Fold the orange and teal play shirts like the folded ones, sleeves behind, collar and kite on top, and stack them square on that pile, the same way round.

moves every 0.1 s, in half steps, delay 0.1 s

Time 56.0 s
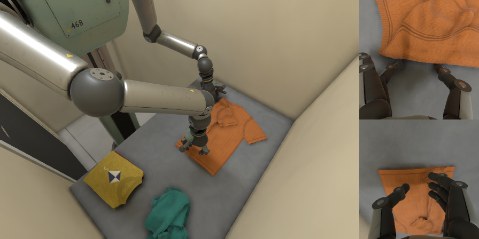C555 R516674334500600500425500566040t500470645i523528647m500528646r477528646e456562313 L544690414526594476434499425068t500544645i523400631m500458647r477399630e462620477

L499476498502500499500
L502484496502500499500
L506492492
L515496487
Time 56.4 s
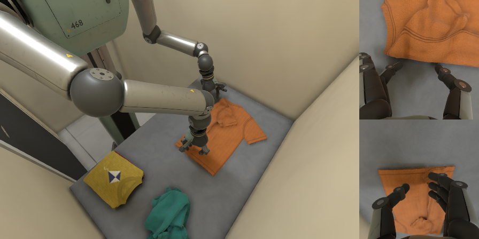C555 R516674334500600500425500566040t500470645i523528647m500528646r477528646e456562313 L545686414526594478434501425069t500544645i523400631m500457647r477399630e462620476

L520496483
L523496483
L521498485
L517502486
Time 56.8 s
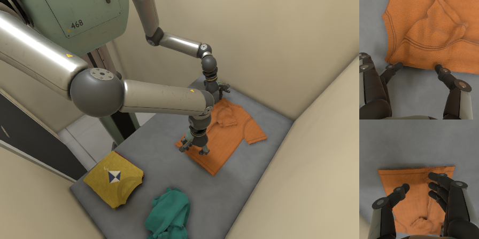C555 R516674334500600500425500566040t500470645i523528647m500528646r477528646e456562313 L549686410526594478434501425069t500544645i523400631m500457647r477399630e466622472

L512506490
L508510493
L505512496
L503508497
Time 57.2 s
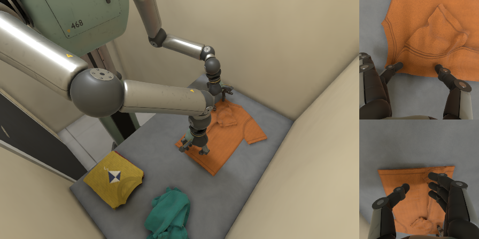C555 R516674334500600500425500566040t500470645i523528647m500528646r477528646e456562313 L552688408526594478434501425069t500544645i523400631m500457647r477399630e469622470

hold
hold
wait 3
L497500500
L497502500
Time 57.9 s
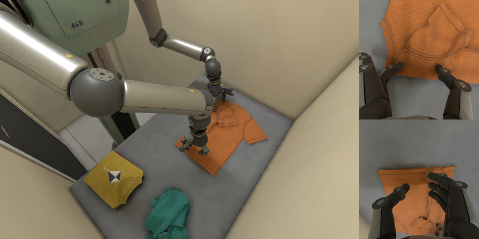C555 R516674334500600500425500566040t500470645i523528647m500528646r477528646e456562313 L553689408526594478434501425069t500544645i523400631m500457647r477399630e470622470

L497504500
L497504500
L497502500
L497502500
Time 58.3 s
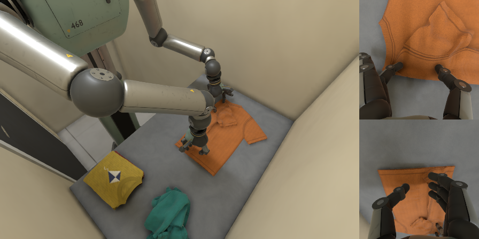C555 R516674334500600500425500566040t500470645i523528647m500528646r477528646e456562313 L553690408526594478433501425069t500544645i523400631m500457647r477399630e470622470

L497504500
L497504500
hold
hold
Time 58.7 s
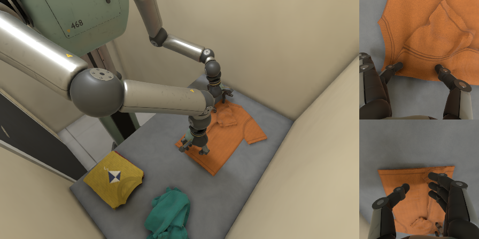C555 R516674334500600500425500566040t500470645i523528647m500528646r477528646e456562313 L553691408526594478434501425069t500544645i523400631m500457647r477399630e470622471

L494502502t500501499
L491500505m500500499
L488500510
L486500512t500501500
L487500509t500501500
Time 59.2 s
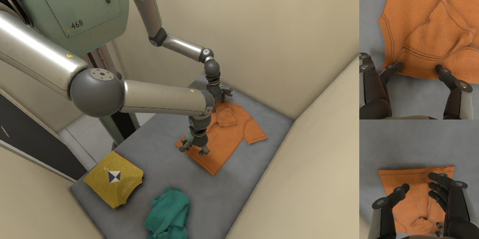C555 R516675334500600500425500566040t500470645i523528647m500528646r477528646e456562313 L552691409526594478434501425070t500545644i523400631m500457646r477399630e469621472

L487500509
L487500509
L487500509m500500501
L488500508t500500501
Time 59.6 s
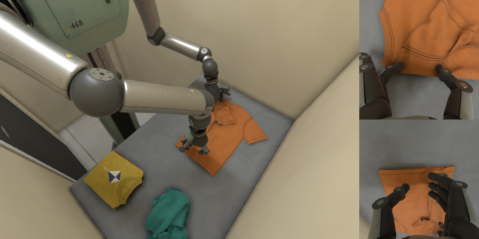C555 R516674334500600500425500566040t500470645i523528647m500528646r477528646e456562313 L550691410526594478434501425070t500545644i523400631m500457646r477399630e467621473

L488500508
L488500510
L486500512
L487500509
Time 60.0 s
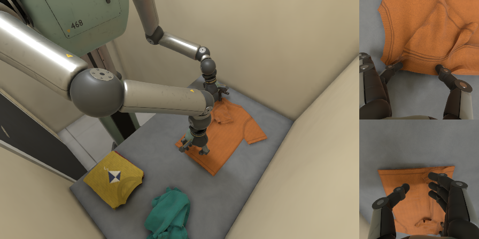C555 R516674334500600500425500566040t500470645i523528647m500528646r477528646e456562313 L548691412526594478434501425070t500545645i523400631m500457647r477399630e465621475

L487500509
L488500508
hold
hold
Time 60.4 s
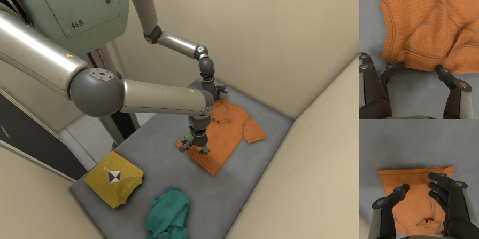C555 R516674334500600500425500566040t500470645i523528647m500528646r477528646e456562313 L546691414526594478434501425070t500545645i523400631m500457647r477399630e462620476

hold
R499498498t500502500i500498500m500499500r500499500 L498492501t500499500i500497498m500502500
Ri500499500 L498484501502502499500t500495500m500505500
R500498497t500509498i500496499m500496499r500496499 L499478498t500492500m500508500
Rt500502500i500498500m500497500r500497500 L499474498t500489500m500510500
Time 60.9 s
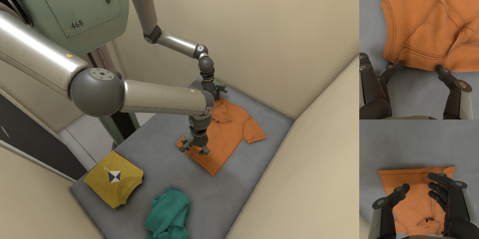C555 R516674334500600500425500566039t500471645i523527647m500528646r477528646e456562313 L546690414526594478433501425068t500544645i523399630m500459647r477399630e462620476

R500498497t500506499i500497500m500497500r500497500 L500470497t500488500m500511500
R503498497498502501500t500499501i500500501m500500501r500500501 L502468493500500497500t500497499m500505499r500499499
R503498497 L514464483496500495500t500491498i500504504m500513497r500501501
R502498496i500501500 L526460469492500494500t500498500i500499500m500502500r500499499
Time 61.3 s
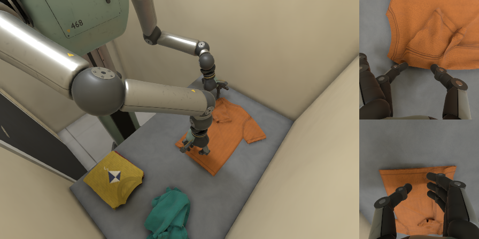C555 R517674333500600500426500567031t500476644i523524646m500525646r477525646e457562314 L546684413527594478433502426046t500534645i523398629m500469647r477399630e462621474

R503498495 L539456456492500491500t500498500m500502500
R503498495t500499500 L547458447492500491500t500494499i500501500m500507499r500500499e546506468
R502498496 L551466443492500494500t500499500i500499499m500498500r500498498e552504468
R503500495 L552476444492500494500i500498498m500497501r500497497e550502470
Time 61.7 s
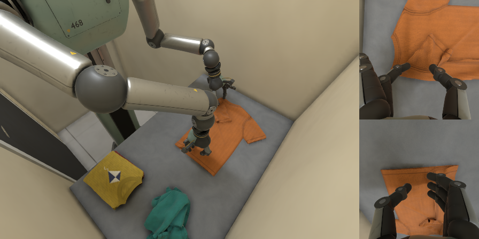C555 R518674332499600500426500567033t500474645i523525647m500526647r477526647e458563315 L555675404532591473433501425038t500530645i523399630m500475646r477400631e468623468

R503500497 L548488448r500497498
R503500497 L543494452500500500500
R502500496 L540496455r500497497
R502502496 L539498456501500502500
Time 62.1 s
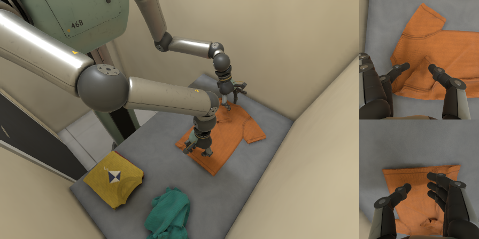C555 R519675331499600500426500567034t500474645i523525647m500526647r477526647e458563317 L566672393534589470433500425040t500529645i523399631m500472647r477399631e479623460

R502502496 L540500458503500500500
R502504496 L537502460503500500500
R500504497 L534502463501500502500
R500504497 L532502464501500502500
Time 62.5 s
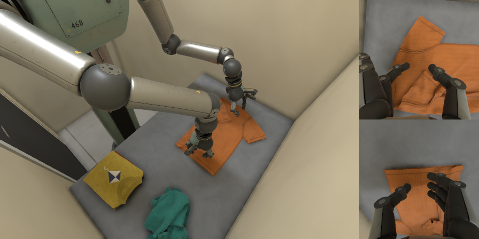C555 R520676330499600500426500567034t500474645i523525647m500526647r477526647e459564318 L575673384533590472433501426040t500530645i523399631m500472647r477397629e489622452

R500502497 L529504467501500502500e544484475
R499502498 L523504472
L513502484
L502498496
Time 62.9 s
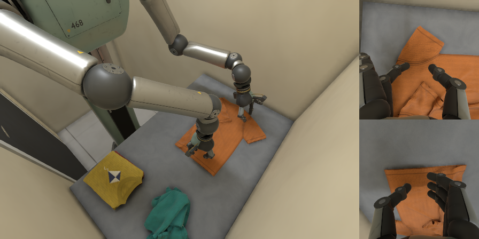C555 R521677330499600500426500567034t500474645i523525647m500526647r477526647e459565320 L582675376531591472433500426040t500530645i523399631m500472647r477397629e497619447

hold
R496498498
hold
B501500500
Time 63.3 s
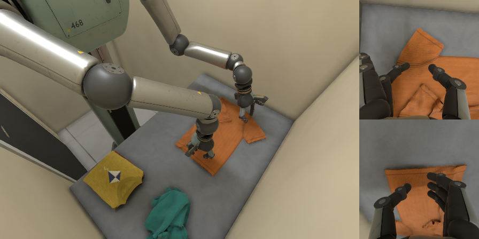C555 R521677329499600500426500567034t500474645i523525647m500526647r477526647e459565320 L583675376532591472433500425040t500530645i523399631m500472647r477397629e497619446

B507500500
B519500500
B531500500
B537500500
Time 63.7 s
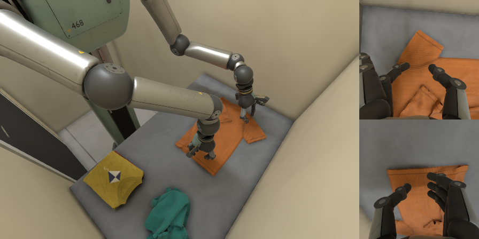C555 R523676328500600499426500567034t500474645i523525647m500526647r477526647e462565318 L584674374532590472433500425040t500530645i523399631m500472647r477397629e500619444

B537500500
R498498501 B530500500
B517500500
hold
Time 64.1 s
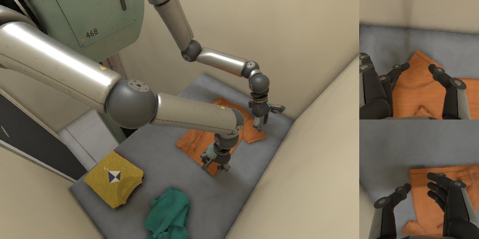C555 R536678316499600500426499567034t500474645i523525647m500526647r477526647e473565308 L598676362531591473433500426040t500530645i523399631m500472647r477397629e512619434

hold
L493494504500500500500
L500500497
hold
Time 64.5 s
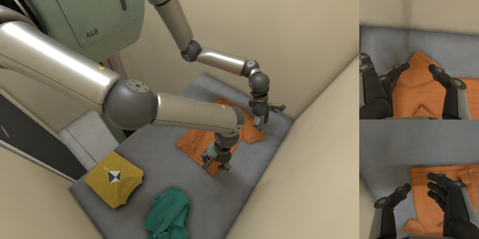C555 R535676317500600499426500567034t500474645i523525647m500526647r477526647e474564306 L596674363532591472433500426040t500530645i523399631m500472647r477397629e512619433

hold
hold
hold
hold
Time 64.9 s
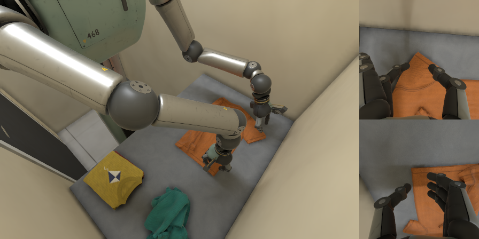C555 R537677316499600500426499567034t500474645i523525647m500526647r477526647e474565307 L598675362531591473433500426040t500530645i523399631m500472647r477397629e513619433

hold
R497508500 L499510498501500502500
R496520501 L500522497503500503500
R494526502 L499530496503500503500
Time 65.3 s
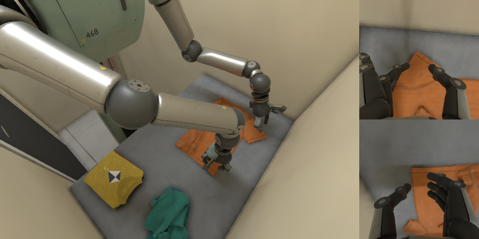C555 R536677316499600500426500567034t500474645i523525647m500526647r477526647e474565307 L597676363531591473433500426040t500530645i523399631m500472647r477397629e513619433

R494528502 L499534496504500505500
R494528502 L497534497502500506500
R493528504500498497500 L497534497502500506500
R493524504 L498530494504500505500
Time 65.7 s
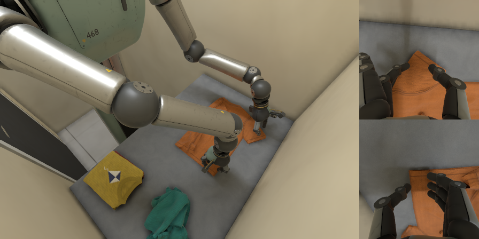C555 R536684317499600500426500567034t500474645i523525647m500526647r477526647e474570311 L598683362527593475433499426040t500530645i523399631m500472647r477397629e515618431

R493520501 L499524496
R496510501 L497514500501500502500
hold
R496498501
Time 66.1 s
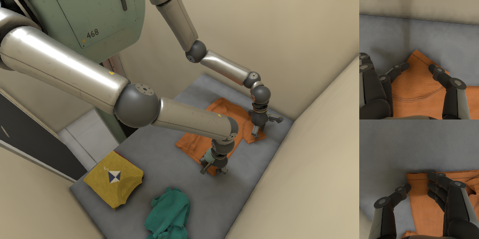C555 R535689317500600500425500566034t500474645i523525647m500526647r477526647e474573313 L598689361525594477433499426040t500530645i523399631m500472647r477397629e517617429

hold
hold
hold
R494496500 L499496498
L497496497
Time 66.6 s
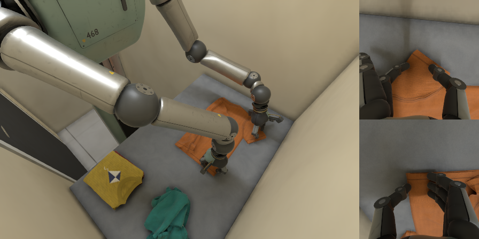C555 R535689317500600500425500566034t500474645i523525647m500526647r477526647e474573314 L598689361525594477433499426040t500530645i523399631m500472647r477397629e517617429

hold
hold
hold
R496500501 L498500501
R496502501 L498502501
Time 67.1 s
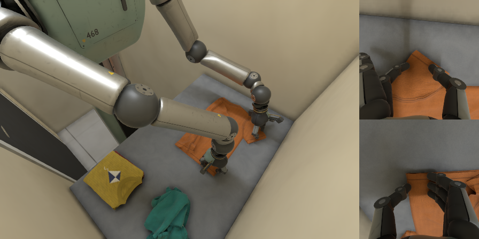C555 R535689317500600500425500566034t500474645i523525647m500526647r477526647e474573313 L598689361525594477433499426040t500530645i523399631m500472647r477397629e517617429

R496504501 L497504500
R494504500 L497506500
R494504500 L497506500
R497504500 L497504500
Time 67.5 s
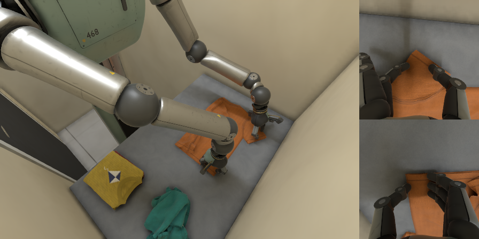C555 R535690317500600500425500566034t500474645i523525646m500526647r477525647e473574314 L598691361525594476433499425040t500530645i523399631m500472647r477397629e517617429

Rm500499500 L497504500
L497506500
Rr500499500 L497506500
L497508500
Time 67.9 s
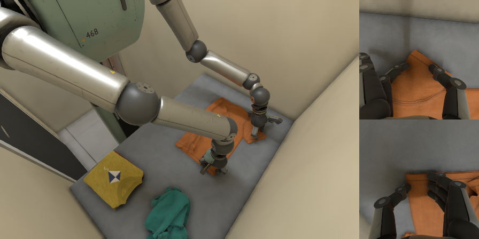C555 R535690317500600500425500566034t500474645i523525646m500525647r477525647e474575315 L598692361525594477433499425040t500530645i523399631m500472646r477397629e517616428

hold
hold
R496504501t500504500i500498501m500496500r500496500 Lt500497500i500498498m500503500
R494504502t500505500i500496501m500495500r500495500 Lt500496500m500504500
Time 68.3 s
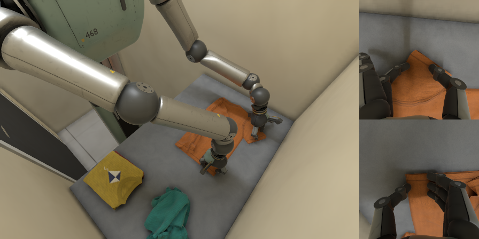C555 R535690318500600500425500566033t500474645i523524646m500525647r477525647e474575316 L598692361525594477433499425040t500530645i523399631m500473646r477397629e517616428

R493504501t500505500i500496501m500495500r500495500
R493504501t500505500i500496500m500495500r500495500 Lt500496500
R494504502t500505500i500495500m500495500r500495500 L494506500t500496500m500504500
R494504502t500505500m500495500r500495500 Lt500496500
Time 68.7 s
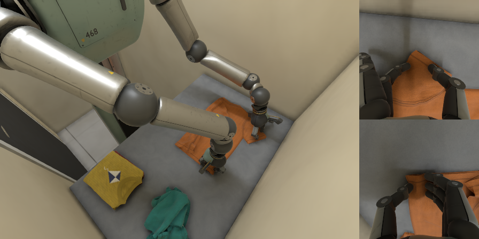C555 R534690318500600500425500566023t500479645i523519646m500520647r477520647e473574314 L598692361525594476433499425036t500528645i523400632m500474646r477397629e518616428

R493502501t500505500i500496500m500495500r500495500 Lt500495500
R494502500t500505500i500496500m500495500r500495500 Lm500504500
R494504502t500505500i500496500m500495500r500495500 Lt500495500
R494504502t500505500i500496501m500495500r500495500 Lt500495500m500504500
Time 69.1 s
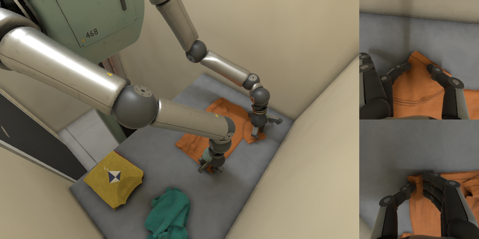C555 R533690319500600500425500566013t500484645i523515646m500515647r477515647e473574313 L598692361525594476433499426032t500525645i523400632m500475646r477397629e517616428

Rt500505500i500496501m500495500r500495500 Lt500495500m500504500
Rt500505500i500496501m500495500r500495500 Lt500495500m500504500
Rt500506500i500495500m500495500r500495500 L497508503t500495500m500504500
R497504497t500506500i500494500m500494500r500495500 Lt500495500m500505500
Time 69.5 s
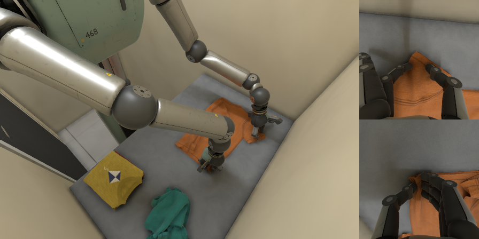C555 R533690320500600500425500566003t500489645i523511647m500510647r477510647e473574312 L598692361525594476433499426026t500522645i523400632m500478646r477397629e517616428

Rt500506500i500494500m500494500r500494500 Lt500494500
Rt500507499i500494500m500496499r500494500 Lm500505500
Rt500503499i500494500m500499499r500494500 L497508503t500494499m500505500
Ri500494499r500494499 Lt500493499m500505500
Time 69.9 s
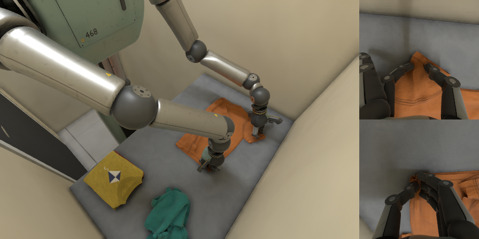C555 R533690320500600500425500566001t500491647i523506647m500510648r477505647e473574312 L598692360525594476433498426020t500520646i523400632m500482647r477397629e517616428

Rt500509496i500497498m500494498r500496498 L497506503m500505500
R497504497t500513494i500496497m500491497r500494497 Lt500494500m500505500
Rt500517492i500495497m500489496r500493496 Lt500495500m500506500
Lt500495500
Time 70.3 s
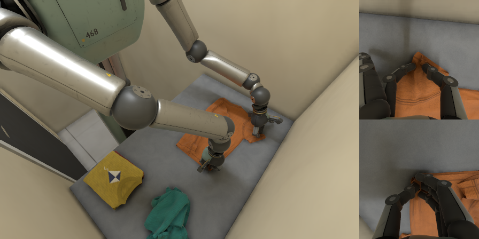C555 R533690320500600500425500566000t500492646i523501645m500510647r477502646e473574311 L598692361525594476433499425012t500515645i523400632m500485647r477397629e517616428

Lt500494500m500506500
Lt500494500m500506500
Lt500494499m500506499
Lt500493499m500507499
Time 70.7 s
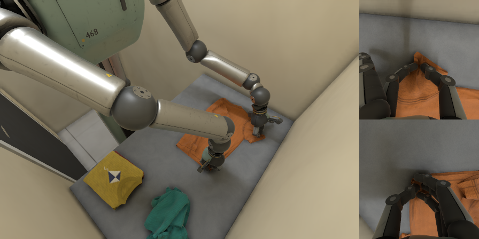C555 R533690319500600500425500566000t500493646i523499644m500511647r477500645e473574311 L598691361525594476433499426003t500511646i523400632m500490647r477397629e517616428

Lt500493499m500507499
Lm500504499
Rr500498499 Lt500494497i500498498m500509496r500501501
Lt500489495i500501500m500517492r500505504
Lt500485492i500504503m500523488r500506505
Li500506505m500523488r500506505
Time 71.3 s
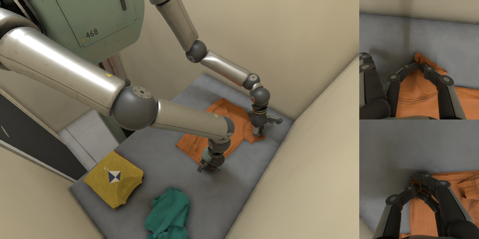C555 R533690319500600500425500566000t500493646i523499644m500511647r477499645e473574311 L598691361525594476433499426000t500509646i523402633m500492648r477400631e517616428

Li500505504r500506505
Li500503502r500506505
Li500503502r500507505
R494500500 L493502504500500500500r500507504
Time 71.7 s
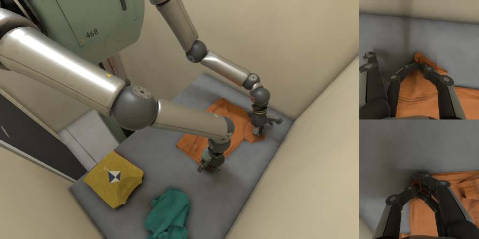C555 R533690319500600500425500566000t500493646i523499644m500511647r477499645e473574311 L598691361525594476433499426000t500508645i523409639m500492647r477407637e517616428

R496498501 L492494507i500503502r500507504
R494496502 L491486508500500497500r500507504
R493492501500502500500 L490480506499500496500t500487494m500520490r500507504
R493490501 L490476506497500497500t500491497m500515494r500507504
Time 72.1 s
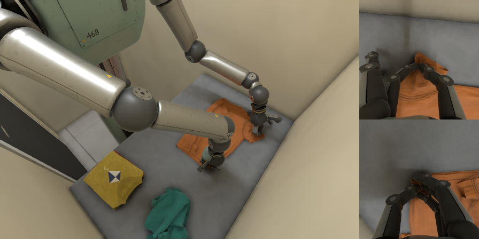C555 R533689320500600500425500566000t500494645i523499644m500512648r477499645e473573310 L597690362526593476433500426000t500508645i523412641m500492648r477415642e516617430

R494490502 L491476505497500497500t500492497m500513495
R494490502 L493480504499500496500r500502501
R494492500t500513493 L494484505i500499499
L497488503499500498500
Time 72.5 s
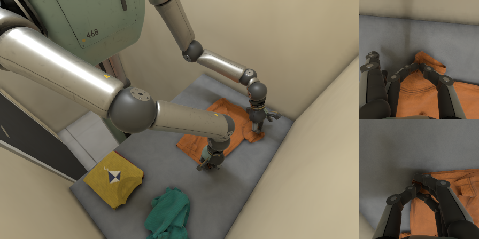C555 R532688320500600500426500567000t500495645i523498644m500513648r477499644e472572309 L596686363529592475433500425000t500508646i523413641m500492648r477420645e513619433

L497494500
Li500502501
R496498501 Li500503502
Li500503502
hold
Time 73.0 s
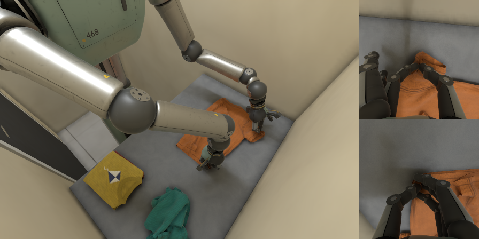C555 R532687320500600500426500567000t500496645i523498644m500513648r477499644e472572308 L596685363529592474433500425000t500508646i523413641m500492648r477420645e512619433

Li500501500
L497498503
hold
Li500502501
Li500504502
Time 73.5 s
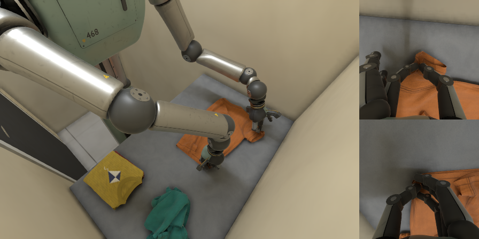C555 R532687320500600500426500567000t500496645i523498644m500513648r477498644e472572308 L596685363529592474433500425000t500508646i523416642m500492648r477420645e512619433

hold
R496496501 L494494502
R494492502496500498500 L488484508497500497500
R493490504495500497500 L482474513496500495500
R491488505496500495500 L477470517495500494500
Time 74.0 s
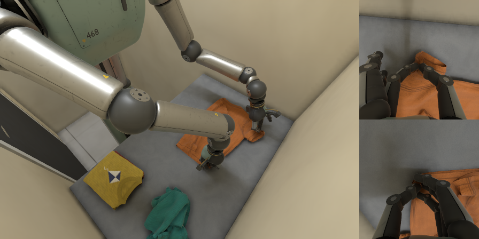C555 R532687320500600499426501567000t500496645i523498644m500513648r477498644e472571308 L595684364529592474433500425000t500508646i523419644m500492648r477420645e511619434

R491486505496500495500 L476470521495498494500
R490486506495500494500 L473470521493500492500
R490488506495500494500 L474470522493500492500e473504533
R488488508495500494500 L473472523493500492500
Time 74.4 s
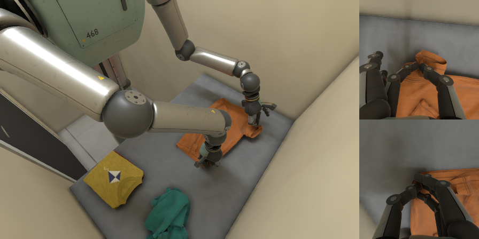C555 R531685321504600495426506567000t500496645i523498644m500513648r477498644e471569303 L590677368534589470434500425000t500508646i523419644m500492648r477420645e504622440

R488486508495498494500 L470472526493500492500
R487486509495500494500 L465474527492500491500
R485486510493500492500 L464474528492500491500
R484488512493500492500 L464476531492500491500
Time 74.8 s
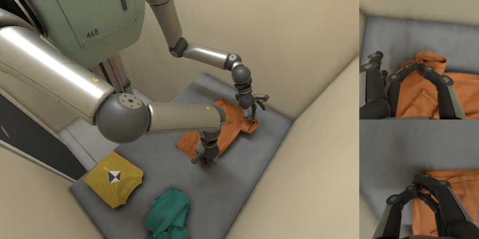C555 R529682323508599491426512566000t500496645i523498644m500513648r477498644e470567300 L584672373539585466434500425000t500508646i523419644m500492648r477420645e495622449

R484490512493500492500 L462480533492500491500
R483492514495500494500 L462486533492500491500
R482494513493500492500 L464492531492500491500
R482498513493500492500 L464502531492500491500
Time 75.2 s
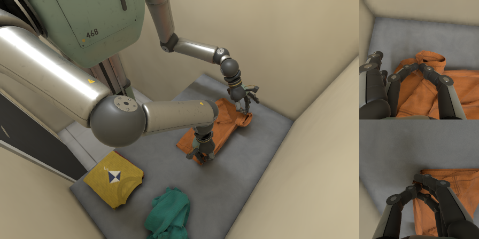C555 R526680326514598487427519565000t500496645i523498644m500513648r477498644e469566297 L577667380545580461434500425000t500508646i523419644m500492648r477420645e484621459

R479502515493500492500 L464514531492500491500e450482543
R477504517492500491500 L465522530492500491500
R479506515492500491500 L468524530492500491500
R479508515493500492500 L467528529492500491500
